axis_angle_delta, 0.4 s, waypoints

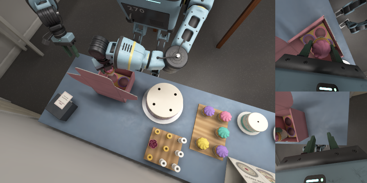R 428 -318 172, 25 24 -94, 12 -97 -22, 40. L 443 -96 158, -6 -5 -100, -70 71 1, 57. Base. Camera 732 191 819, -31 -13 -94, -33 94 -2

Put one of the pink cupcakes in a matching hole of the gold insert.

right position: 0.0 0.0 0.0
left position: -0.5 -0.9 -5.6; rotation: -0.34 -0.83 -0.45 0.3; gripper: 5.7
base: 0.0 0.0 0.0
